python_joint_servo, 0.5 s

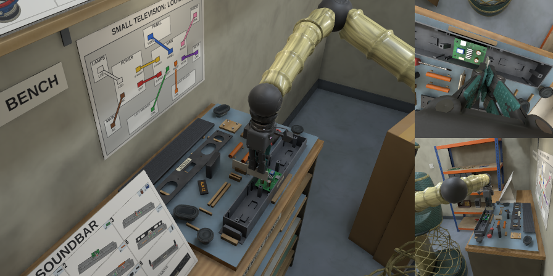R joints 112 42 71 117 103 80 -88, 640 -112 132, 0 0 -100, 36 93 0, 2. Torso joints 571. Base. Camera 631 727 897, 15 -77 -62, -98 -18 -1
arm.servo_j([1.962, 0.741, 1.238, 2.047, 1.796, 1.392, -1.533])
arm.gripper.move(0.002)
torso.move(0.571)
base.move(0.000, 0.000, 0.000)

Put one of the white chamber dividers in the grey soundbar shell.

arm.servo_j([1.963, 0.731, 1.238, 2.086, 1.799, 1.377, -1.486])
arm.gripper.move(0.000)
